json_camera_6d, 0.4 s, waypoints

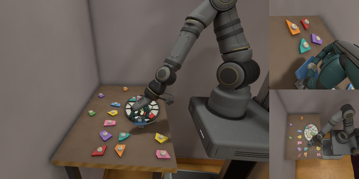R 19 132 584, 1 89 46, -98 10 -17, 6, tips 14 25 90, 15 51 92, 5 36 58. Base. Camera 1289, -1 -88 -47
{"arm": {"position": [0.019, 0.132, 0.584], "rotation": [0.197, 0.452, -0.870, -0.980, 0.098, -0.171], "gripper": 0.006, "thumb": [0.014, 0.025, 0.090], "index": [0.015, 0.051, 0.092], "middle": [0.005, 0.036, 0.058]}, "base": [0.000, 0.000, 0.000]}

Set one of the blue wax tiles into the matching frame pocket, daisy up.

{"arm": {"position": [0.003, 0.084, 0.672], "rotation": [-0.320, 0.446, -0.836, -0.947, -0.136, 0.290], "gripper": 0.003, "thumb": [0.014, 0.027, 0.089], "index": [0.015, 0.048, 0.091], "middle": [0.005, 0.036, 0.058]}, "base": [0.000, 0.000, 0.000]}
